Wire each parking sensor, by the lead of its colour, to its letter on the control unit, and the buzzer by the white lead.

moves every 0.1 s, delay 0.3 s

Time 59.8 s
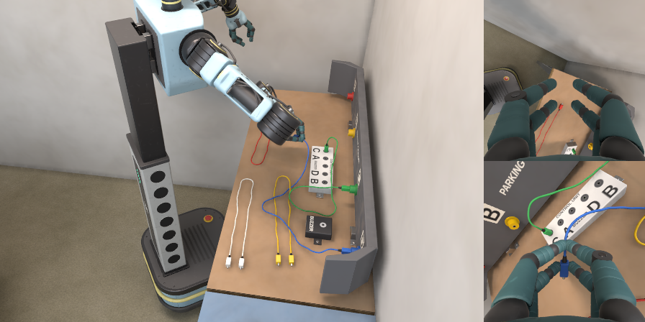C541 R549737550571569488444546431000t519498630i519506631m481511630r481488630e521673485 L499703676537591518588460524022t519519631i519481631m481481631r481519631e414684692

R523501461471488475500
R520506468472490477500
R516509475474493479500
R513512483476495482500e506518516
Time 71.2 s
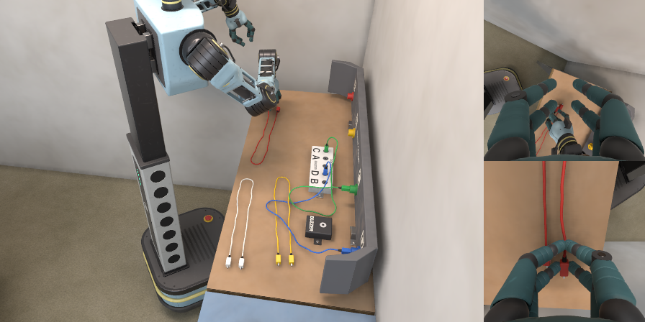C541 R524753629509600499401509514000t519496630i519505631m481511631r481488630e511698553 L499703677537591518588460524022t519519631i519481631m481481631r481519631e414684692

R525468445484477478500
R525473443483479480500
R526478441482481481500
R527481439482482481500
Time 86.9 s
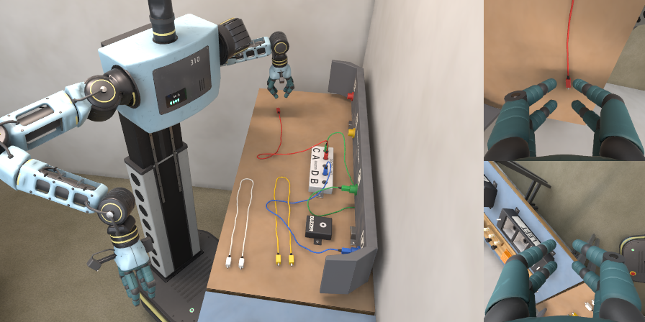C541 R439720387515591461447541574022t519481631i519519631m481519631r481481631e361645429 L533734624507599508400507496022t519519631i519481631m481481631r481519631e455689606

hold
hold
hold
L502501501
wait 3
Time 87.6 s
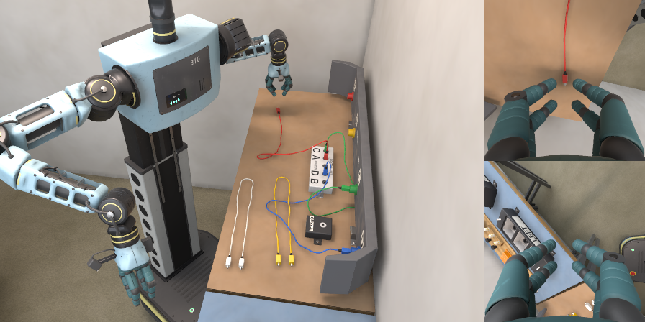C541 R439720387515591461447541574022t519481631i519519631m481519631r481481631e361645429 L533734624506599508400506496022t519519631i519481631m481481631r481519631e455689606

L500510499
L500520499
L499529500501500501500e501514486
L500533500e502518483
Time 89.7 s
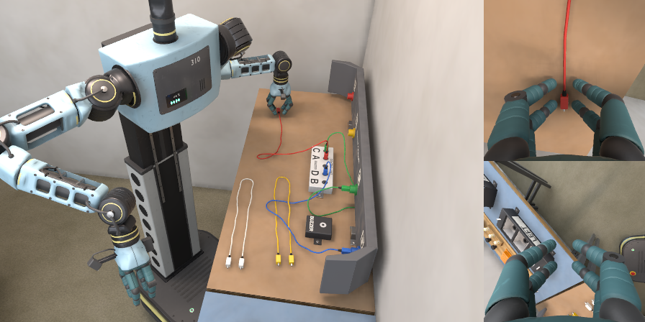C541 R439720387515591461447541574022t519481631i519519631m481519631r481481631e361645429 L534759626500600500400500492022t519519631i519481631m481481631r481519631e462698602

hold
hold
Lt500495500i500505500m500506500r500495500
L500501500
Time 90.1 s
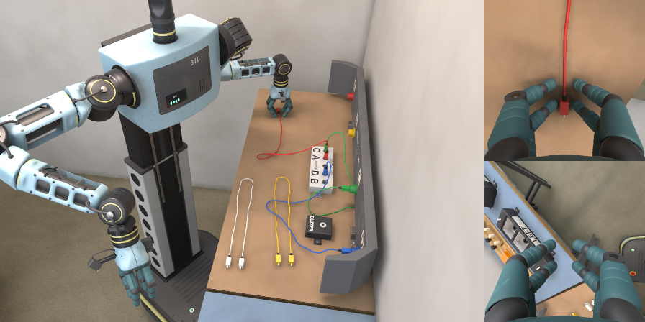C541 R439720387515591461447541574022t519481631i519519631m481519631r481481631e361645429 L534761625500600500400500492022t519519631i519481631m481481631r481519631e462698601

Li500506500r500495500
L500501501t500495500i500506500m500506500r500495500
Lt500495500i500506500m500506500r500495500
L500500502i500506500m500501500r500499500
Lt500495500i500506500m500500499r500500499
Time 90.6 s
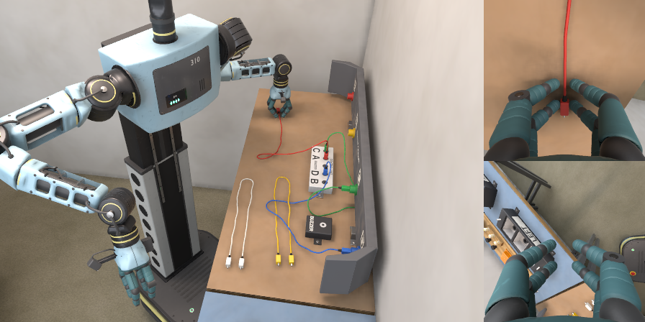C541 R439720387515591461447541574022t519481631i519519631m481519631r481481631e361645429 L534761625500600500400500492012t519515631i519486631m481486631r481515631e462698601

Lt500495500i500505500r500500499
Lt500495500i500506500
Lt500495500i500506500
Lt500493499i500507499
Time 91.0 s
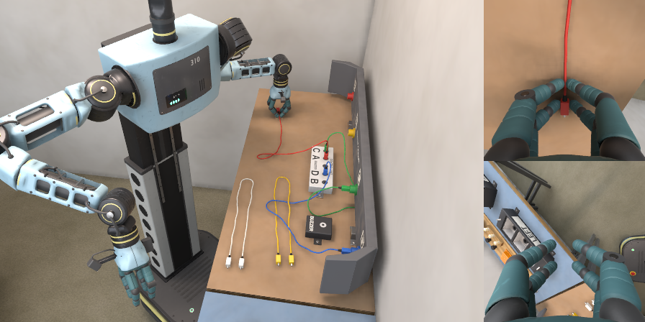C541 R439720387515591461447541574022t519481631i519519631m481519631r481481631e361645429 L534761626500600500400500492000t519509631i519493632m481486632r481515631e462698601

Lt500490495i500515492m500513495r500487495
Lt500475485i500536474m500534480r500466480
L500497500500501500500t500464472i500548452m500547460r500453460
L500489500501503499500t500463469i500549446m500548454r500451455
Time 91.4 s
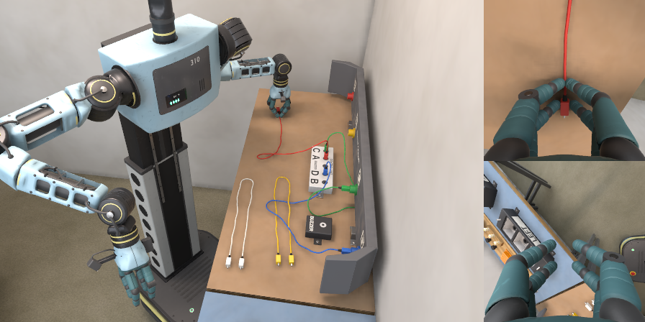C541 R439720387515591461447541574022t519481631i519519631m481519631r481481631e361645429 L534761626500600500400500492000t519508633i519493633m481487631r481514631e462698601

L500482500506511495500m500547455
L501477500513522490500t500465471i500548447
L506477501518532487500e472489489
L514478503522538487500e476491489
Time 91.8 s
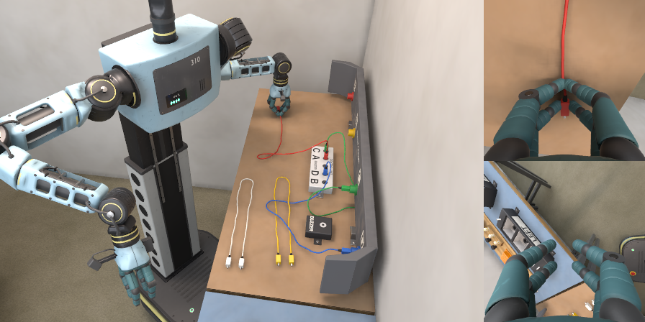C541 R439720387515591461447541574022t519481631i519519631m481519631r481481631e361645429 L534759626501600501400501495000t518505630i519496632m481490630r481512631e462697602

L524482506523542490500e490499492
L535485509523543495500e505501504
L546487511520544502500t500466472e524506515
L555489512517545509500e543500533
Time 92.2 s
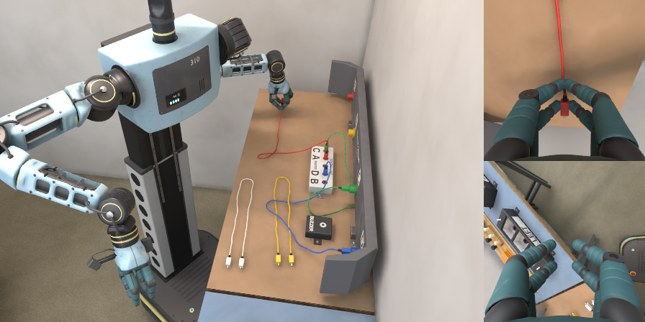C541 R439721387515591461447541574022t519481631i519519631m481519631r481481631e361645429 L539750627522595521410511541000t518505630i519496632m481490630r481512631e453693599

L561492513511545515500e560491546
L565494512505544519500e575482550
L564495510499542522500e584477542
L560495508494539522500
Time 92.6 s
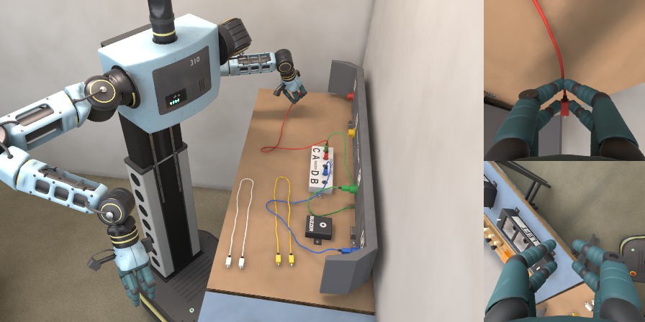C541 R439720387515591461447541574022t519481631i519519631m481519631r481481631e361645429 L557746632528592527445493583000t519505630i519496632m481490630r481512631e465693609

L552496505492534520500
L543496502491528516500
L532497501492522512500
L523498501493516508500
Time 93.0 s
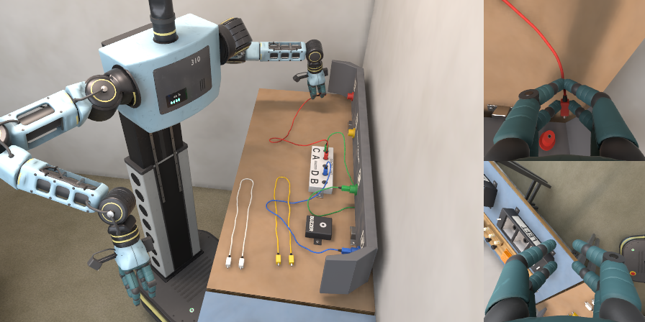C541 R439720387515591461447541574022t519481631i519519631m481519631r481481631e361645429 L578745635512599511493490599000t519505630i519496632m481490630r481512631e495685621

L513498501496510505500
L506499501
L501499501
hold
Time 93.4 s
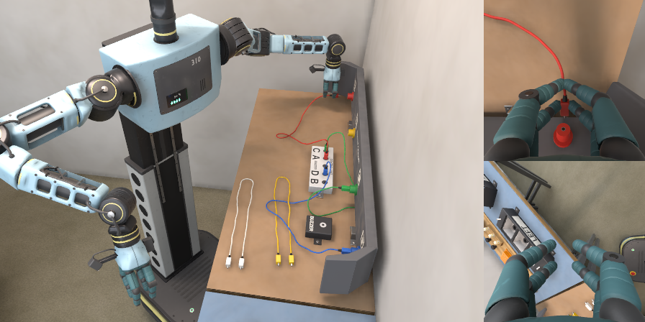C541 R439720387515591461447541574022t519481631i519519631m481519631r481481631e361645429 L587745635501600500517499599000t519505630i519496632m481490630r481512631e512680620

hold
hold
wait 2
L498499500
hold
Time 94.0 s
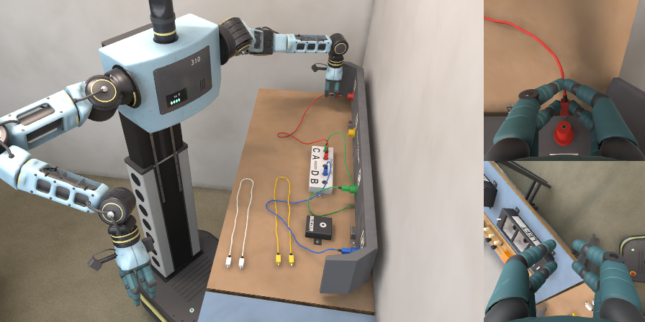C541 R439720387515591461447541574022t519481631i519519631m481519631r481481631e361645429 L588745635500600500518499598000t519505630i519495632m481490630r481512631e513680620

L498499500
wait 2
L505498498500499503500
L511497496500498505500
L513497496
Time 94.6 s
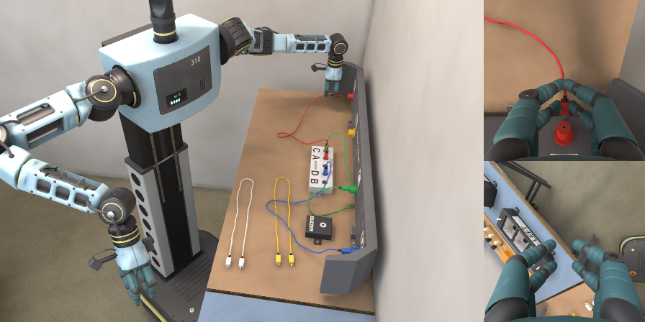C541 R439720387515591461447541574022t519481631i519519631m481519631r481481631e361645429 L587745635500600501518499598000t519505630i519495632m481490630r481512631e513680620

L511498497
L508498498
L507498498
L507499499
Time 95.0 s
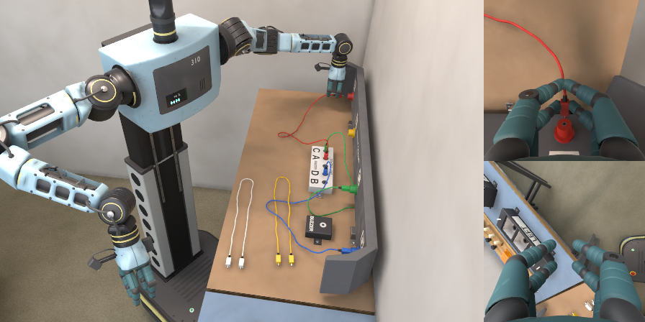C541 R439720387515591461447541574022t519481631i519519631m481519631r481481631e361645429 L591744634496600500516500599000t519505630i519495632m481490630r481512631e520678618

L508500499
L508499498
L509499498
L510499498
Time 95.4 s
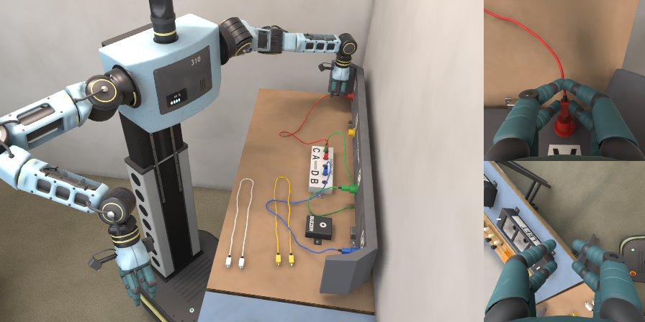C541 R439720387515591461447541574022t519481631i519519631m481519631r481481631e361645429 L594744633495600500516500599000t519504630i519495632m481490630r481512631e523677617

L511500498
L511500498
hold
hold
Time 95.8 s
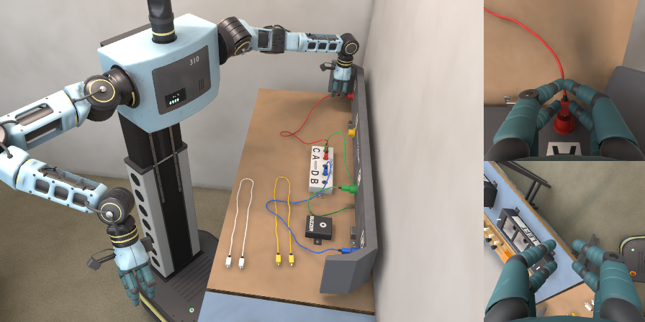C541 R438720387516591461447541574022t519481631i519519631m481519631r481481631e361645429 L595744633495600500516500599000t519504630i519495632m481490631r481512631e525676616

hold
hold
L504499499
L502499500
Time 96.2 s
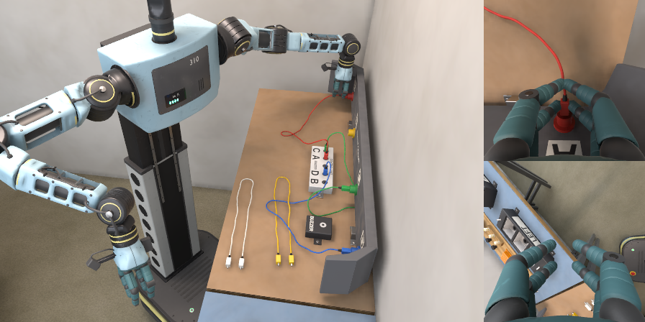C541 R439720387516591461447541574022t519481631i519519631m481519631r481481631e361645429 L596744633495600501516500599000t519504630i519495632m481489631r481512631e526676615

L500499500
L498499500
L498499500
L498499500
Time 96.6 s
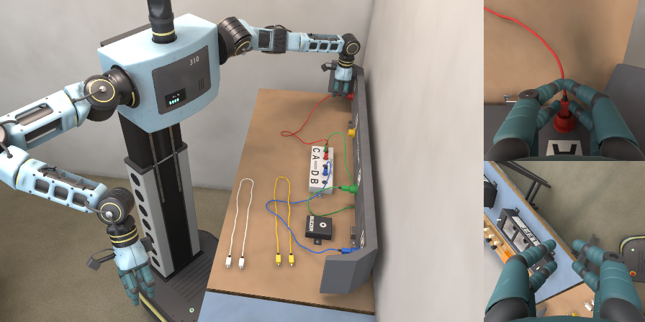C541 R439720387515591461447541574022t519481631i519519631m481519631r481481631e361645429 L596744633495600500516500599000t519504630i519495632m481490631r481512631e525676616

hold
hold
hold
hold
